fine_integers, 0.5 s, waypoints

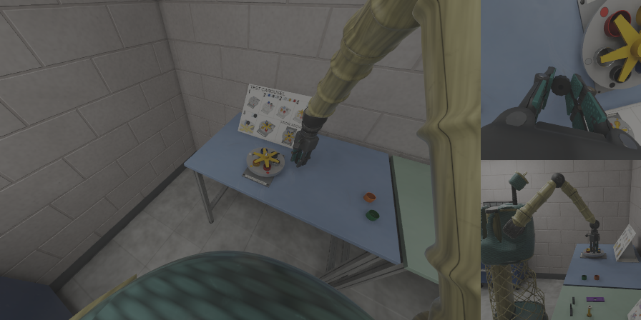R 729 -48 914, 0 0 -100, 71 71 0, 30. Camera 127 27 1466, 66 24 -71, 34 -94 0
72911,-4792,91438,-11975,-29003,7,3000

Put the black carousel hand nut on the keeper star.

73947,5815,93809,-6180,-30793,-37,1870
